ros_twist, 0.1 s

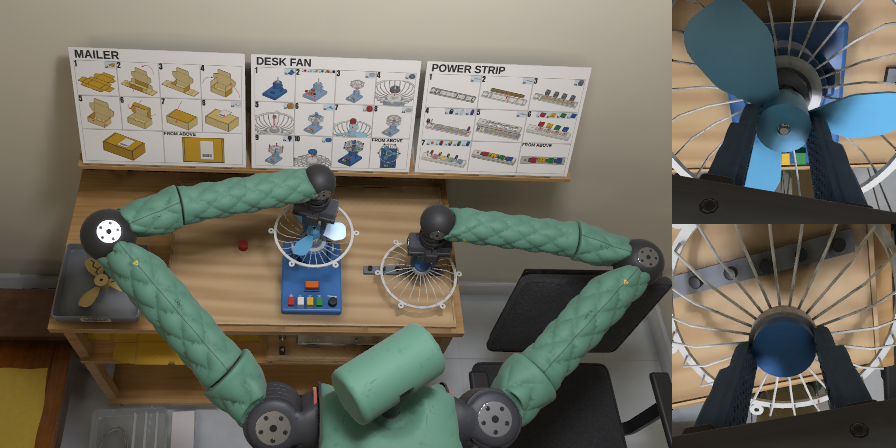R 531 -150 148, 0 0 -100, -2 -100 0, 43. L 600 150 206, 0 0 -100, -26 -96 0, 35. Camera -361 220 1762, 53 -7 -85, -2 -100 7

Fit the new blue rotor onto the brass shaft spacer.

right_twist: {linear: {x: 0.000, y: 0.000, z: 0.000}, angular: {x: 0.00, y: 0.00, z: 0.00}}
right_gripper: {position: 0.033}
left_twist: {linear: {x: 0.000, y: 0.000, z: -0.036}, angular: {x: 0.00, y: 0.00, z: 0.00}}
left_gripper: {position: 0.025}
